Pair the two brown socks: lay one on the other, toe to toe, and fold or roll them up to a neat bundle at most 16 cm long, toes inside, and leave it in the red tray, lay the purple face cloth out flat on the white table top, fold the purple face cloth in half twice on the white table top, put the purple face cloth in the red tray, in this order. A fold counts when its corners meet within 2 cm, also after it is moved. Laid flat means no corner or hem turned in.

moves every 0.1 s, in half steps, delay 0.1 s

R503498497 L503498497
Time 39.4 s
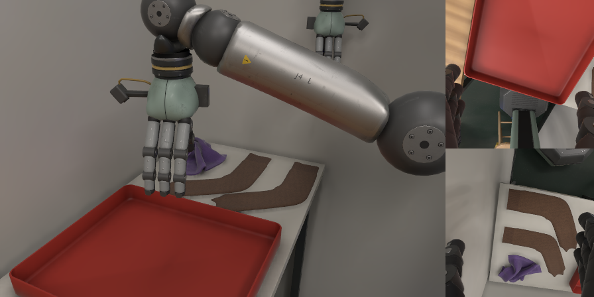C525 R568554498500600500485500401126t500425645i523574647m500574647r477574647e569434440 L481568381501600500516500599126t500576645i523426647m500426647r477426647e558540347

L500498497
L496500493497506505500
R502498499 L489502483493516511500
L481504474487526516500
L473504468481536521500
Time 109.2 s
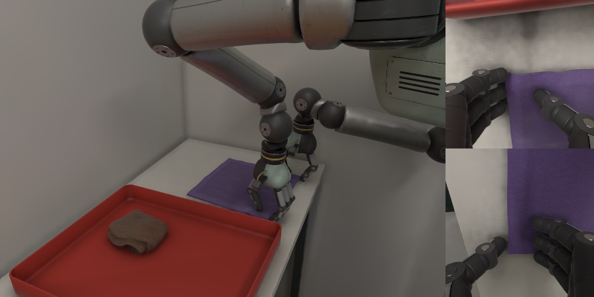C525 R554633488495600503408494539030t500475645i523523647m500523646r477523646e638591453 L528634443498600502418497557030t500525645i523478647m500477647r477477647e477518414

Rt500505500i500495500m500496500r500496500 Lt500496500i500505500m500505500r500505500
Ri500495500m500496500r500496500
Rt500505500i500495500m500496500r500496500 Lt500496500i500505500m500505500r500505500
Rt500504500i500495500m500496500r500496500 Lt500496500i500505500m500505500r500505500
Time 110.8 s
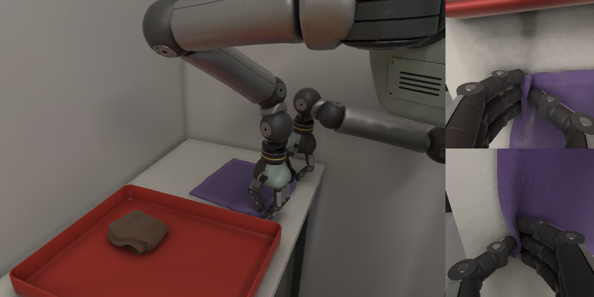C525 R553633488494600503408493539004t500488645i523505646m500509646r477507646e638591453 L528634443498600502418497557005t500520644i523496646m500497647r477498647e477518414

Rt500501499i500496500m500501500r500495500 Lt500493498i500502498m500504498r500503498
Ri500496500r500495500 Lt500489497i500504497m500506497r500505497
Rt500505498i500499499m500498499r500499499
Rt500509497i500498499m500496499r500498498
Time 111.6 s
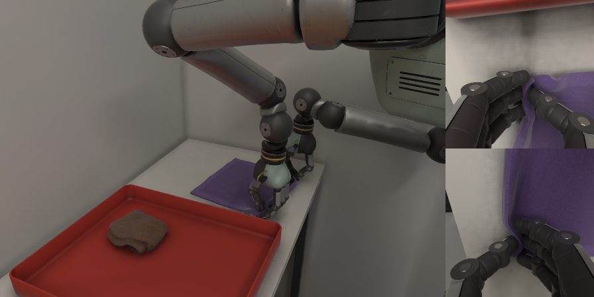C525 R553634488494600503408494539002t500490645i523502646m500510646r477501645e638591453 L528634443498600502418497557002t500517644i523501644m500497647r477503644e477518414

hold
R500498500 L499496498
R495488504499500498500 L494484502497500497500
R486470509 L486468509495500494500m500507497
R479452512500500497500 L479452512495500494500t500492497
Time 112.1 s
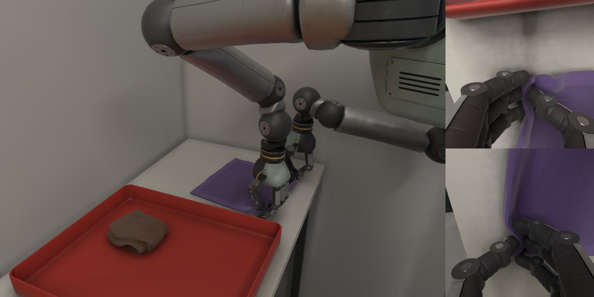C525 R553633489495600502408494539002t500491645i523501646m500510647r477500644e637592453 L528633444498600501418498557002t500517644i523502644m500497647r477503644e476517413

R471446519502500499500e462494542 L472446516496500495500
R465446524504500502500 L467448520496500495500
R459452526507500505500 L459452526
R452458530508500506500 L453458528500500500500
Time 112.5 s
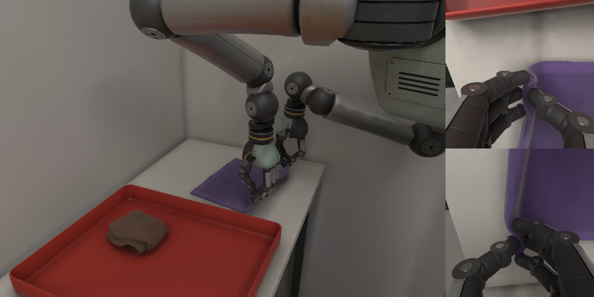C525 R546622493495600503408494540002t500492645i523501646m500511647r477499644e630590461 L522622447503600498418503557002t500517644i523502644m500497647r477503644e473509409

R450472534505502506500 L450472531e495470491
R450488534 L452490530500502500500
R452508533499504498500 L453508531500506500500
R452520533496506495500 L455520530500506500500
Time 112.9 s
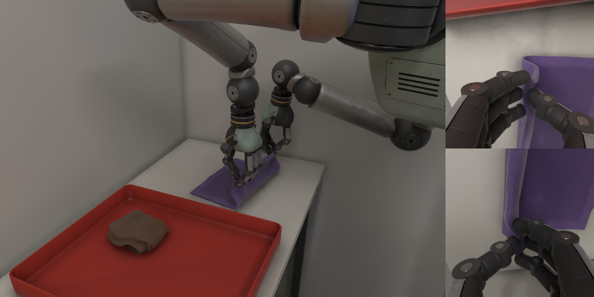C525 R535616500491599507409489540002t500492645i523501646m500511647r477499644e619588466 L511616454503600498418504558002t500517644i523502644m500497647r477503644e471503407

R455526530493506495500 L458526527500506500500
R458524527495506497500 L462524524500506500500r500502500
R470518520496504498500 L470518517
R482510513499502498500 L481512511501502502500t500492497
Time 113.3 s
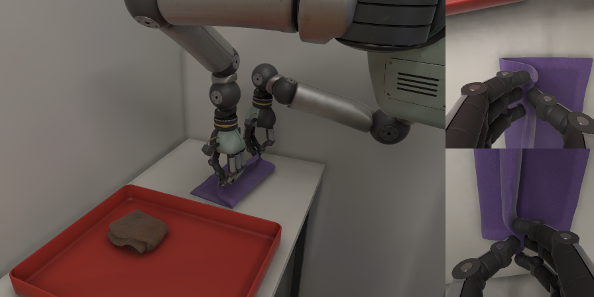C525 R525621506496600503411495544002t500492645i523501646m500511647r477499644e606584468 L501621460504600497421505562002t500517644i523502644m500497647r477503645e472505408

R494504505 Li500501500r500502499
R500500500500500500500 L501500502m500508497
R502498499
hold
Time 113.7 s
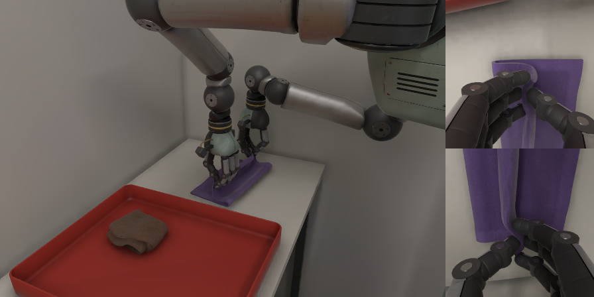C525 R522623508497600502411496545002t500492645i523501646m500511647r477499644e603583468 L498623462503600498422504562002t500516644i523502644m500497647r477503645e472506409

Lt500491497
hold
R498498504 L500498500r500502499
R491498511 L498498504
R483500517 L493500511i500501500
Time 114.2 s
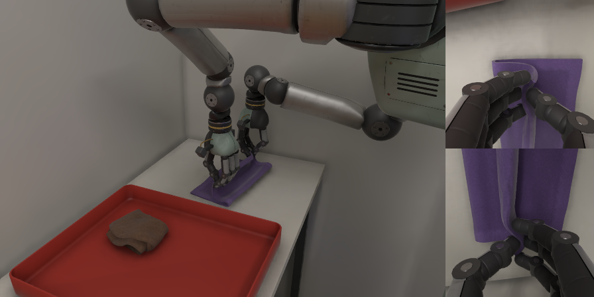C525 R521623509497600502411496545002t500492645i523501646m500511647r477499644e603583468 L498623462503600498422504562002t500516644i523502644m500497647r477503645e472506409

R478502524 L492502515
R474506525 L487506516
R475512520 L480512517m500509497
R477514516 L477516514
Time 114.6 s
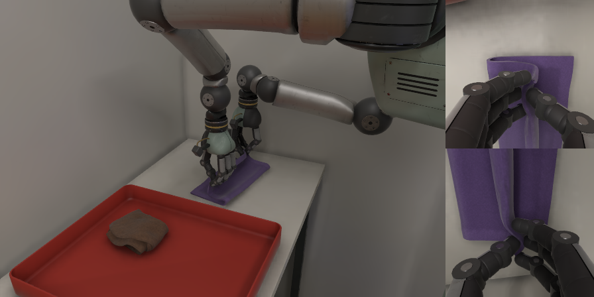C525 R516624514497600502411496545002t500492645i523501646m500511647r477499644e597580470 L495624466503600497422504562002t500516644i523503644m500497647r477503645e473507411

R482514513 L481514511
R488510507 L488510507m500509496
hold
hold
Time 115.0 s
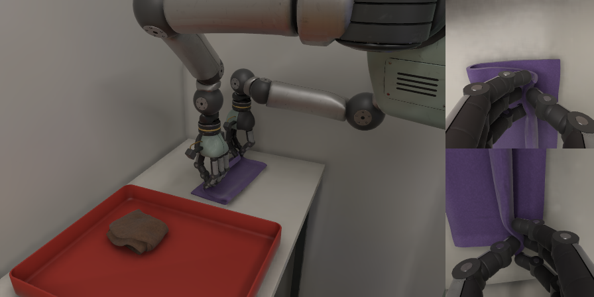C525 R512627516497600502411496545002t500492645i523501646m500511647r477499644e592577471 L491627468503600498422504562002t500516644i523503644m500497648r477503645e474509412

hold
hold
hold
Rt500503497i500504500m500497498r500506501 Lt500495498i500493502m500501498r500494501
Rt500491499i500516501m500507499r500517502 Lt500504500i500481503m500488499r500481502
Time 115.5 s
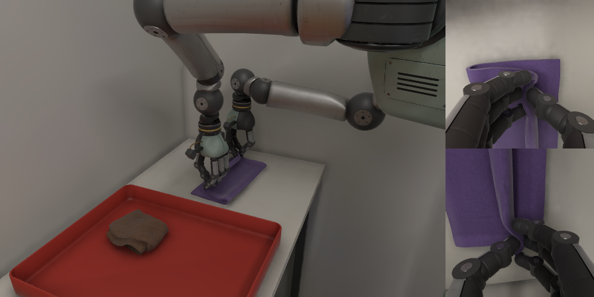C525 R512627516497600502411496545002t500492645i523501646m500511647r477500644e592577471 L491627468503600498422504562002t500516644i523503644m500497648r477503645e474510412

Rt500482500i500517500m500514499r500518501 Lt500510500i500476502m500480499r500476501
Rt500481501i500520501m500514500r500520501 Lt500512501i500483500m500483499r500482500
Rt500487501 L502498499t500508501i500486500m500487500r500486501
Rt500494500m500504500
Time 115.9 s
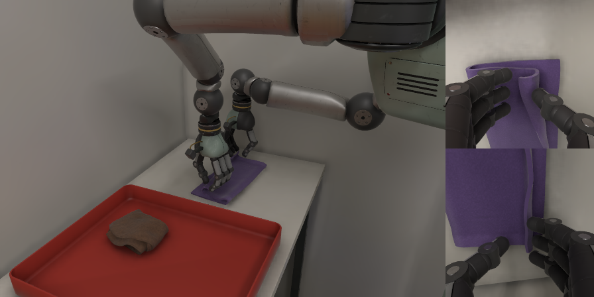C525 R512627516497600502411496545030t500476645i523520646m500523646r477520646e592577471 L491627468503600498422504562027t500525645i523481646m500479646r477481646e474510412

Rm500501500
R502496499 L502496499r500498500
R502488499501500502500 L502488499
R504478499 L503478500500498500500e501484502
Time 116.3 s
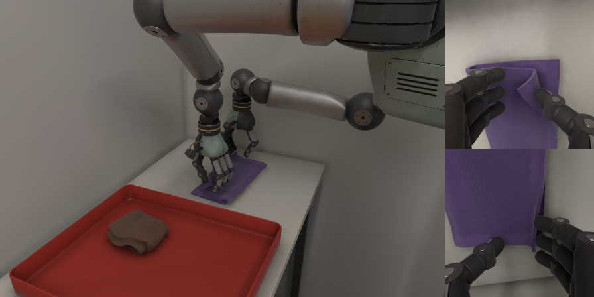C525 R512627516497600502411496545035t500473645i523525647m500525646r477525646e592577471 L491627468503600498422504562034t500527645i523475647m500475646r477475647e474509412

R516470494503500503500 L503468497500488500500
R525466489 L502466496500474500500t500498500i500502500m500501500r500502500
R540476485503500503500 L502474496500458500500i500501500
R550486482 L501484494500444503500t500494498i500503499m500503499r500503499
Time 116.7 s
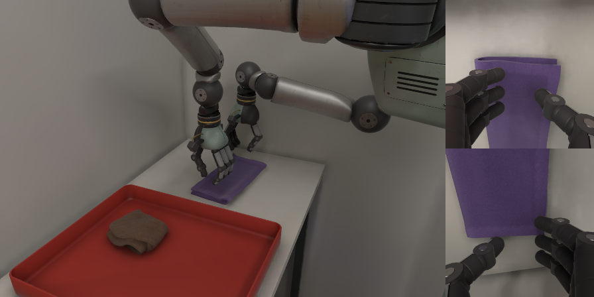C525 R515621515494600504411493545035t500473645i523525647m500525646r477525646e596578471 L491621468503600498414504551033t500526645i523475646m500475646r477476647e473506410

R559494477 L502490493500436503500t500499500i500500501m500499500r500501500
R559496477 L502492493500434500500i500501500m500501500
R560498476 L502494493500432500500e494512490
R560498476 L501494492501432502500
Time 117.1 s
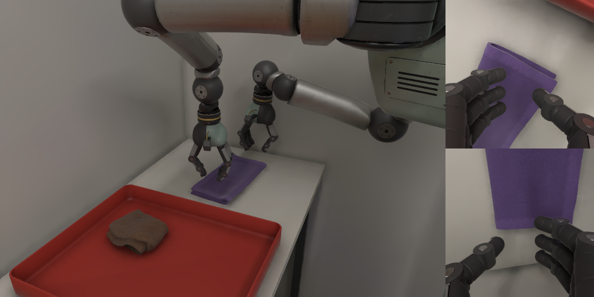C525 R527619510494600504411492545035t500473645i523525647m500525646r477525646e607584468 L491619466503600499400503505030t500524645i523476647m500476646r477477647e471508406

R562498477 L501492494501434502500
R560498478 L502492493500432500500
R559498477500500500500 L502494493502432499500
R559498477 L502494493502434499500
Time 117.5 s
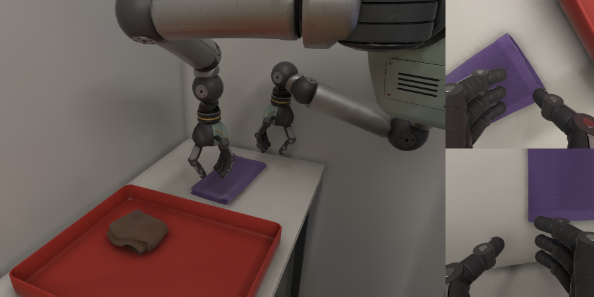C525 R540619506494600504411492545035t500473645i523525647m500525646r477525646e619589465 L491618465503600501410503456030t500524645i523477646m500477646r477477647e469511403

R559498477e555504491 L499494493500436500500e497508490
R553496479e549502493 L501494494500442500500
R540498485e535502492 L502494496502454499500
R526500491500500500500e520504493 L502496496502470499500
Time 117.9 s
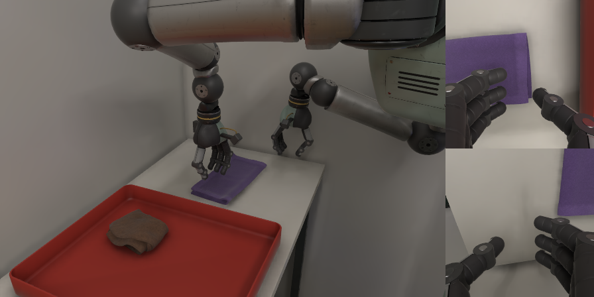C525 R552619501493600505411492545035t500473645i523525647m500525646r477525646e631590462 L491617464502600503439504421030t500524645i523477646m500477646r477477647e468513399

R513498494e509502498 L500498497500486500500
hold
L503498500500500500500
hold
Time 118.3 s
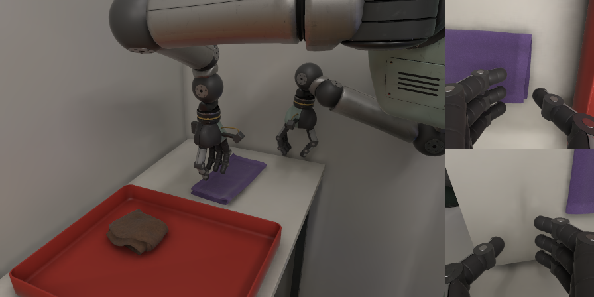C525 R554619500493600505411492545035t500473645i523525647m500525646r477525646e635591461 L491616464502600503447504415030t500524645i523477646m500477646r477477647e468514398

L502500499
L502508499502500499500
L503520497505498496500
L503534497509496495500
L502546499512496495500
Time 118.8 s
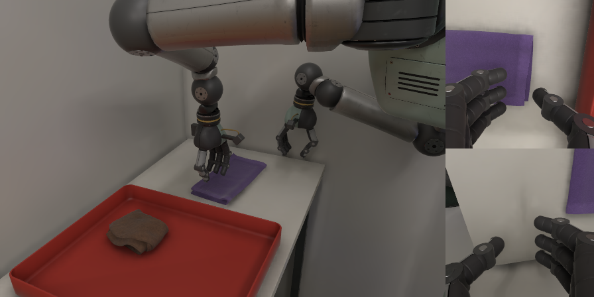C525 R554619500493600505411492545035t500473645i523525647m500525646r477525646e634591461 L491619464503600505448506415030t500524645i523477646m500477646r477477647e468515397

L502550499510496494500
L502546499510496494500
L502538499
L502530499
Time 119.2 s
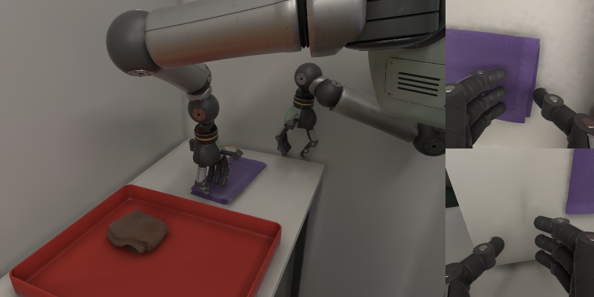C525 R554619500493600505411492545035t500473645i523525647m500525646r477525646e634591461 L491629464507599513451515414030t500524645i523477646m500477646r477477647e467523392

L503520500
L502512499
hold
Lt500497500i500503500m500503500r500504500
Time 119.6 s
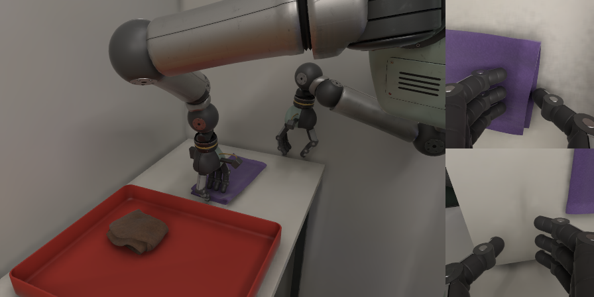C525 R554619500493600505411492545035t500473645i523525647m500525646r477525646e634590461 L491633464507599513451515414029t500524644i523477646m500477646r477477647e468525392

Lt500496501i500504501m500504501r500505500
Lr500505500
L504508499502500499500t500497501i500505500m500505500r500506500
Lt500496501i500506500m500506500r500506500
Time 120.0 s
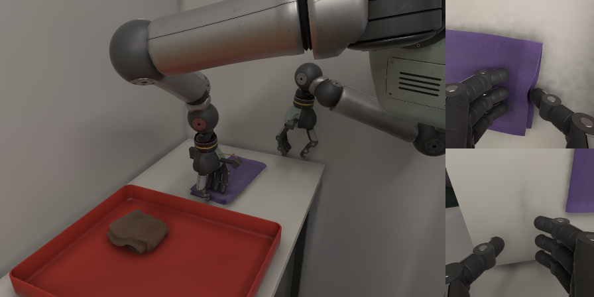C525 R554619500493600505411492545035t500473645i523525647m500525646r477525646e634591461 L491633464507599513451515414023t500521644i523479647m500479647r477480647e468525393

Lt500496500i500506499m500506499r500506499
Lt500496500i500506499m500506499r500506499
L502508496t500496501i500506500m500506500r500506500
Lt500496500
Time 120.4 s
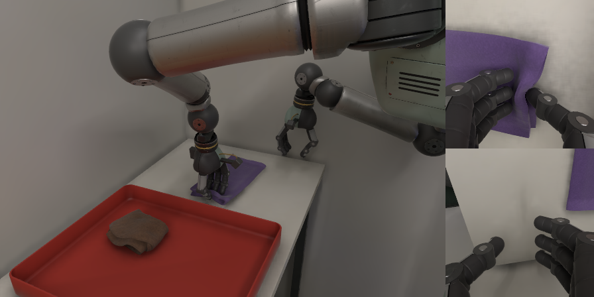C525 R554619500493600505411492545035t500473645i523525647m500525646r477525646e634591461 L491633465508599514451516414014t500517645i523485647m500484647r477486647e468525392

Lt500496500i500504500m500505500
Lt500496499i500503499m500504499r500503499
Lt500491497i500505498m500506498r500506498
Lt500488495i500507497m500508497r500507497
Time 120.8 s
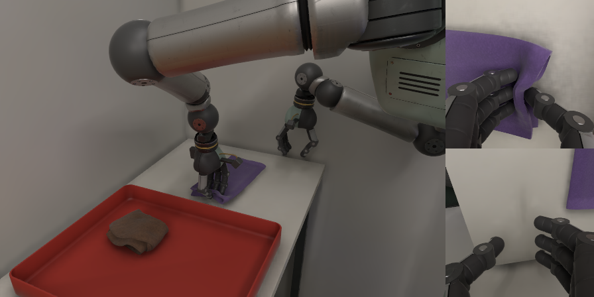C525 R554619500493600505411492545035t500473645i523525647m500525646r477525646e634591461 L491633465508599515451517414010t500514645i523488647m500486647r477488647e468525392

Li500506498
hold
hold
L502498496496500501500e503490516
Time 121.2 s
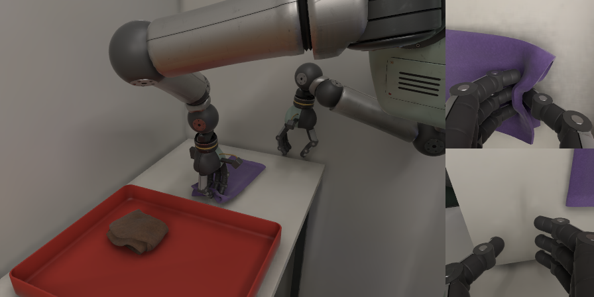C525 R554619500493600505411492545035t500473645i523525647m500525646r477525646e634591461 L492633465508599515451517414006t500512644i523492645m500487646r477491646e468526392

L505486503493500504500e507486530
L513470515490500506500
L517452527488500507500r500503499
L522444536488500507500
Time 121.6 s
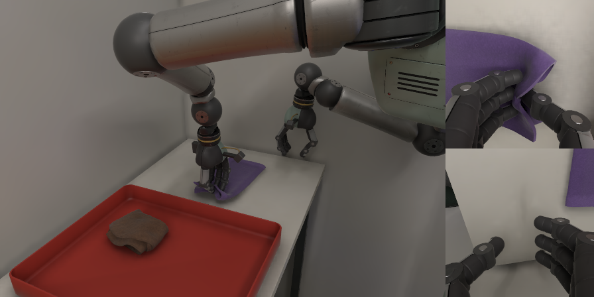C525 R554619500493600505411492545035t500473645i523525647m500525646r477525646e634591461 L493629467506599509451511414005t500510644i523494645m500488646r477493645e469523397

L527446542490500506500
L531452550m500507498
L535458557497500503500
L535472557
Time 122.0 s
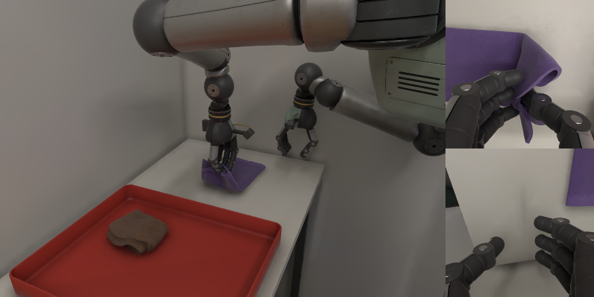C525 R554619500493600505411492545035t500473645i523525647m500525646r477525646e635590461 L498618477502600503451504413005t500510644i523494645m500488646r477494645e474518410

L535488557
L533506556e545506554
L534518553e548510551
L531522550e550516547
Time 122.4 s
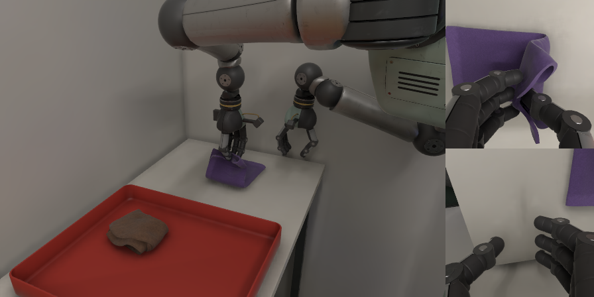C525 R554619501493600505411492545035t500473645i523525647m500525646r477525646e635590461 L506617490502600503450503413005t500510644i523494645m500488646r477494645e482517422

L528520547e550516544
L522516536503500500500e537510529
L516510523
L506504508
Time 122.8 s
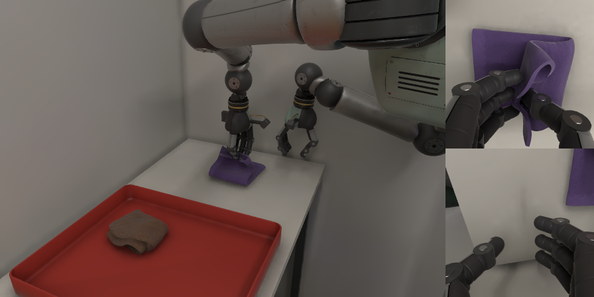C525 R555619501493600505411492545035t500473645i523525647m500525646r477525646e635590461 L511622499502600503451504413005t500510644i523494645m500488646r477494645e492520431

hold
L500498497
hold
L502498499
hold
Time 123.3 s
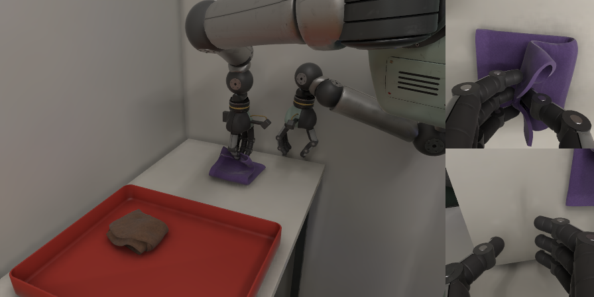C525 R554619501493600505411492545035t500473645i523525647m500525646r477525646e635590461 L512622500502600504451504413005t500510644i523494645m500488646r477494645e493520432

hold
L504498505
L506498513
L509502521
L511506522
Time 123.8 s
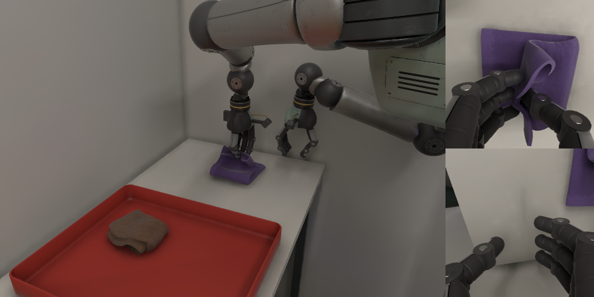C525 R554619500493600505411492545035t500473645i523525647m500525646r477525646e635590461 L512622502502600504450504413005t500510644i523494645m500488646r477494645e495520434

L514510523
L512512521
L511512517
L509508511
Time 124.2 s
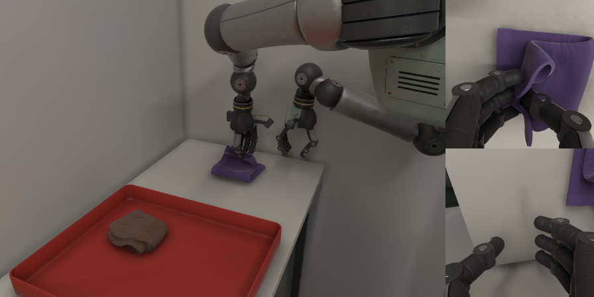C525 R554619501493600505411492545035t500473645i523525647m500525646r477525646e635590461 L515625508502600503451504413005t500510644i523494645m500488647r477494645e502522438

L507504505
hold
hold
hold
hold
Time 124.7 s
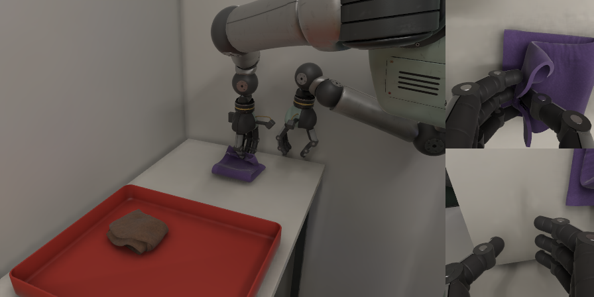C525 R554619501493600505411492545035t500473645i523525647m500525646r477525646e635590461 L516626509502600504450504413005t500510644i523494645m500488647r477495645e506523440

hold
L499496496
hold
L499498496
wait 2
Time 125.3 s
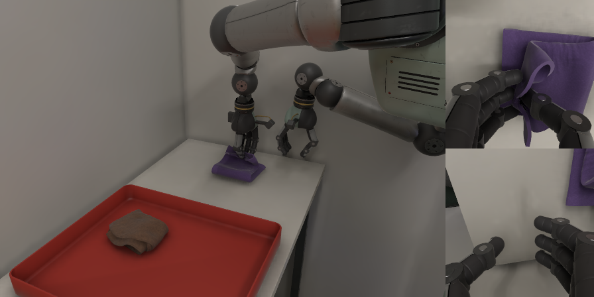C525 R554619501493600505411492545035t500473645i523525647m500525646r477525646e635590461 L516626509502600504451504413005t500510644i523494645m500488647r477495645e505523440

hold
Lt500496498i500498501m500504499r500498501
Lt500506500i500490502m500496500r500490502
Lt500515501i500483502m500489500r500482502
Lt500516501i500483501m500488500r500483501
hold
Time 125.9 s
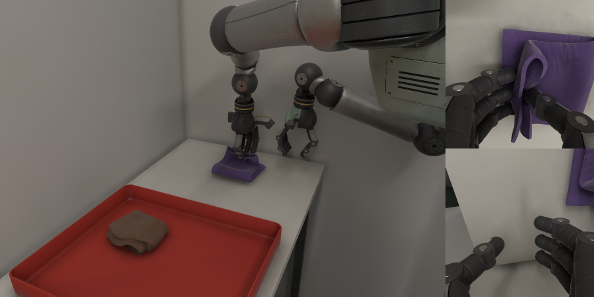C525 R554619501493600505411492545035t500473645i523525647m500525646r477525646e635590461 L516626509502600504450504413019t500518644i523483647m500481647r477483647e505523440

hold
hold
Lt500501500
L500492497t500504500i500497500m500497500r500496500
L500482497t500507500i500493500m500493500r500493500
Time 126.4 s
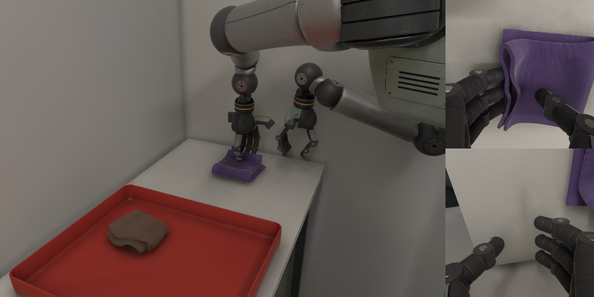C525 R554619501493600505411492545035t500473645i523525647m500525646r477525646e635590461 L516626509502600504450504413034t500527645i523475647m500475647r477475647e505523440

L498474491t500510500i500490500m500490500r500490500
L494472484t500511500i500489500m500489500r500489500
L489474478t500512500i500489500m500489500r500489500
L488480471t500512500i500489500m500489500r500489500
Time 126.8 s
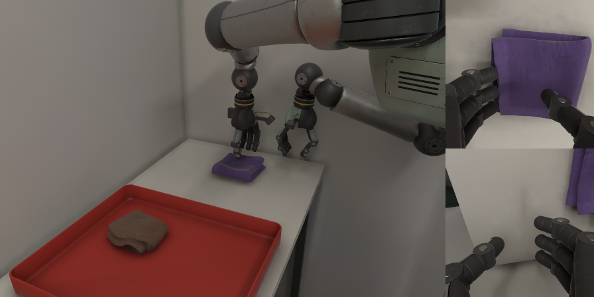C525 R555619501493600505411492545035t500473645i523525647m500525646r477525646e635590461 L515621508501600504450504413052t500536645i523465647m500465647r477465647e502521438

L485488466
L485490466t500505500
L488492473
L492494481
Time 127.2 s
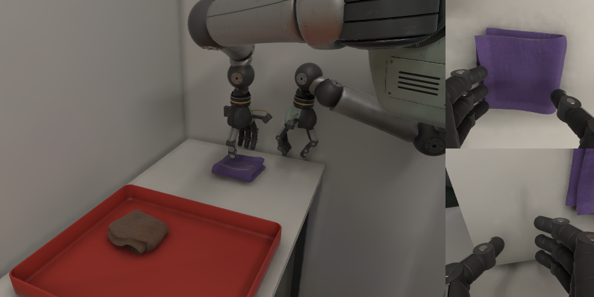C525 R554619501493600505411492545035t500473645i523525647m500525646r477525646e635590461 L512618501502600504450504413073t500546645i523455647m500455647r477455647e494519433

L498496488
L501498494
hold
hold
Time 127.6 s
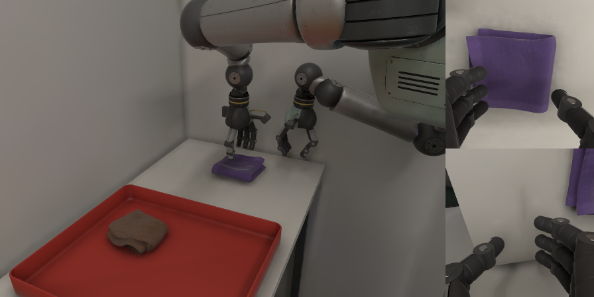C525 R554619500493600505411492545035t500473645i523525647m500525646r477525646e635590461 L511618499502600504450504413074t500547645i523455647m500455647r477455647e491518431

L500506500
L497514503
L498526507
L496536508
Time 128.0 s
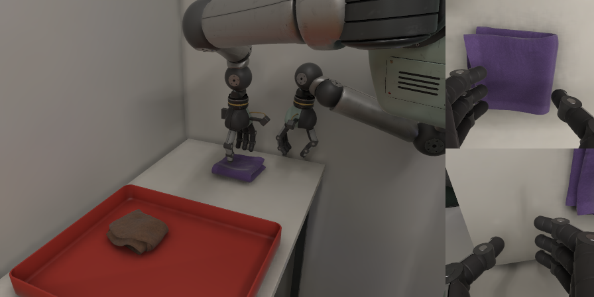C525 R554619501493600505411492545035t500473645i523525647m500525646r477525646e635590461 L510620500502600504450504413074t500547645i523455647m500455647r477455647e492519431

L496540508
L497536505
L498530501
L500522500
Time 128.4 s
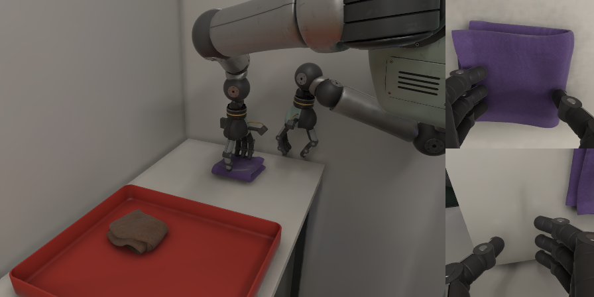C525 R554619501493600505411492545035t500473645i523525647m500525646r477525646e635590461 L510629502502600503450504413074t500547645i523455647m500455647r477455647e496524433

L500516497
L500510497
L500506497
hold
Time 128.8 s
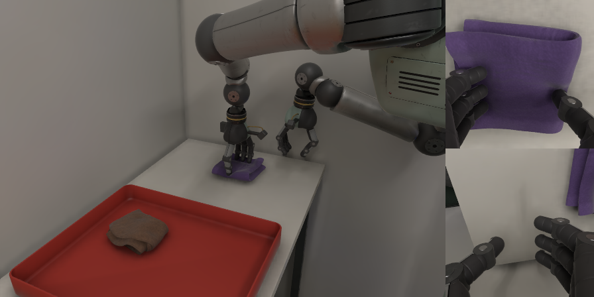C525 R555619500493600505411492545035t500473645i523525647m500525646r477525646e635590461 L510631502502600504450504413074t500547645i523455647m500455647r477455647e498526434

Lt500498500i500502500m500501500r500502500
Lt500495500i500505500m500505500r500505500
Lt500492500i500508500m500508500r500508500
L499504496t500489500i500511500m500511500r500511500
Lt500488500i500512500m500512500r500512500
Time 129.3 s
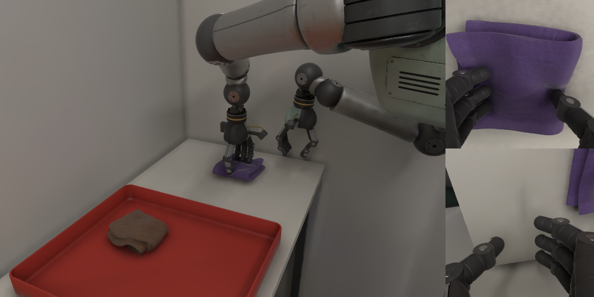C525 R555619501493600505411492545035t500473645i523525647m500525646r477525646e634590461 L510631502502600504450504413066t500543645i523459647m500460647r477459647e498527434

Lt500488500i500512500m500512500r500512500
Lt500488500i500512500m500512500r500512500
Lt500488500i500512500m500512500r500512500
Lt500488500i500512500m500513500r500512500
